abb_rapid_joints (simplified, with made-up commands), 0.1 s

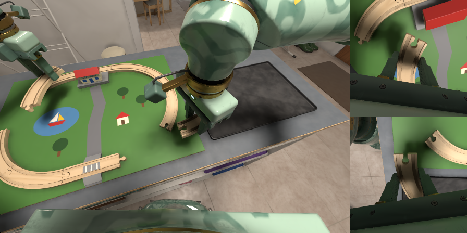R joints 116 22 -85 126 -112 111 -54, 360 -46 937, -1 0 -100, 84 54 -1, 40. L joints 88 64 -55 96 141 -143 -105, 521 402 934, -1 0 -100, -19 -98 0, 40. Torso joints 199. Base. Camera 200 1 1217, 53 1 -85, 1 -100 0
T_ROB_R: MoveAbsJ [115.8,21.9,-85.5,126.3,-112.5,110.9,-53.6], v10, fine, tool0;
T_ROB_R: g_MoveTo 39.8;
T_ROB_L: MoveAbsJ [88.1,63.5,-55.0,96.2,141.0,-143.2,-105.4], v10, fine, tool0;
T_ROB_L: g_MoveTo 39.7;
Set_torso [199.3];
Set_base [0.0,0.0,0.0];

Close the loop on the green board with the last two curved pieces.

T_ROB_R: MoveAbsJ [115.8,22.0,-85.5,126.3,-112.5,110.9,-53.7], v300, fine, tool0;
T_ROB_R: g_MoveTo 30.0;
T_ROB_L: MoveAbsJ [88.2,63.4,-55.1,96.1,141.0,-143.3,-105.3], v200, fine, tool0;
T_ROB_L: g_MoveTo 29.9;
Set_base [-12.5,42.4,-0.6];
